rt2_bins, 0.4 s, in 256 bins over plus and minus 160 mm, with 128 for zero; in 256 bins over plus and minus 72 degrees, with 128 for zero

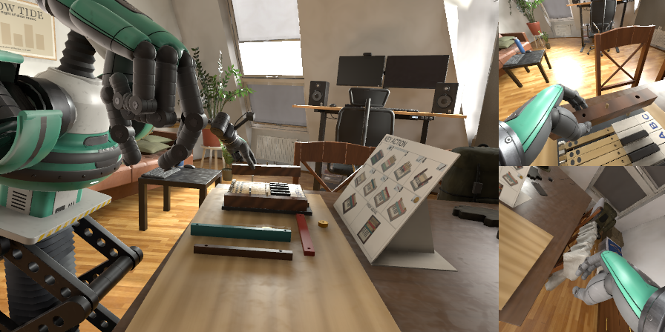R 421 -382 302, 1 0 -100, 100 -1 1, 21, tips 15 29 125, 24 65 126, 7 65 126, -10 40 66, -21 39 60. L 406 535 112, 52 8 -85, 11 -99 -3, 24, tips 15 -27 124, 24 -66 125, 6 -66 125, -10 -43 56, -22 -42 51. Base. Camera 545 -659 352, -12 97 -20, 99 14 5

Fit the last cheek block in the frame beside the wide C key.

0 128 128 128 128 128 128 199 128 128 128 128 128 128 128 128 128 128 128 128 128 128 128 129 127 125 128 128 128 232 128 128 128 128 128 128 128 128 128 128 128 128 128 128 128 128 128 128
